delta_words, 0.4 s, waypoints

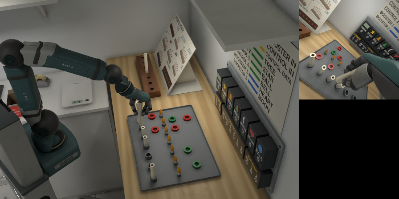R -113 951 1065, -14 99 -2, 98 14 12, 13, tips 15 33 124, 24 61 125, 6 61 125. Base. Camera 1131, -5 64 77, 100 7 0

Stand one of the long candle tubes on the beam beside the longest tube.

R left 29 up 25 away 151 ccw 21 close 3t500502499i499499500m500500500 B500500500
